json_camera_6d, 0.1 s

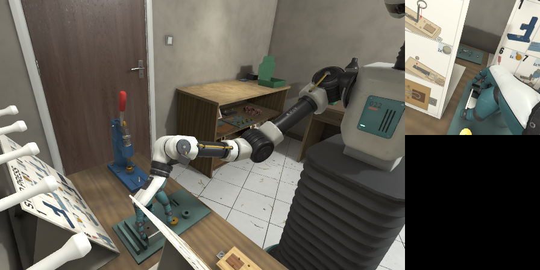R -129 254 592, 22 97 12, -73 25 -64, 46, tips 15 5 124, 15 88 126, 6 43 74, -10 40 66, -21 39 59. Base. Camera 559, 7 -90 -42
{"arm": {"position": [-0.129, 0.254, 0.592], "rotation": [0.650, -0.052, -0.759, -0.728, 0.245, -0.640], "gripper": 0.046, "thumb": [0.015, 0.005, 0.124], "index": [0.015, 0.088, 0.126], "middle": [0.006, 0.043, 0.074], "ring": [-0.010, 0.040, 0.066], "little": [-0.021, 0.039, 0.059]}, "base": [0.000, 0.000, 0.000]}

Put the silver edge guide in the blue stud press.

{"arm": {"position": [-0.130, 0.253, 0.592], "rotation": [0.648, -0.051, -0.760, -0.730, 0.244, -0.639], "gripper": 0.046, "thumb": [0.015, 0.005, 0.124], "index": [0.015, 0.089, 0.126], "middle": [0.006, 0.043, 0.074], "ring": [-0.010, 0.040, 0.066], "little": [-0.021, 0.039, 0.060]}, "base": [0.000, 0.000, 0.000]}
